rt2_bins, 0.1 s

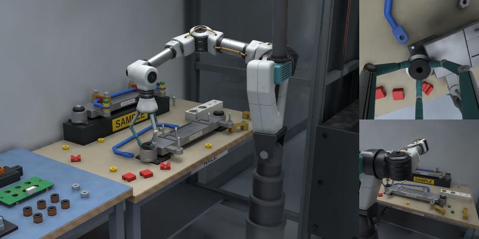R 487 111 894, 0 0 -100, -86 -51 0, 45, tips 0 -29 198, 25 16 199, -25 14 199. Base. Camera -557 1728 1648, 46 -83 -32, -87 -49 0

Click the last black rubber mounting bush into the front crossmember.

0 128 128 126 128 128 128 210 128 128 128 128 128 128 128 128 128 128 128 128
